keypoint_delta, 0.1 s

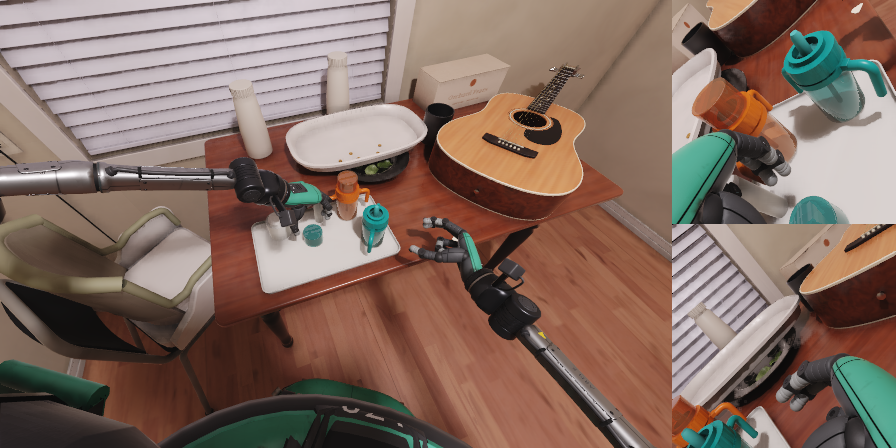R 185 492 338, -82 24 51, 53 0 85, 66, tips 15 6 124, 23 87 125, 6 88 125, -10 40 66, -22 38 59. L -70 518 401, 1 100 1, -80 2 -61, 71, tips 15 -4 125, 23 -89 125, 6 -89 126, -10 -41 66, -21 -39 60. Base. Head 12 48. Camera 1330, -1 80 61, 100 2 0

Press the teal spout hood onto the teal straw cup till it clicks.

R500500500498500496502500504t500500500i500501500m500500500r500500499l501500499 L500501499503501504496501499t501500500i500499500m500499500r500500500l500500500 B500500500
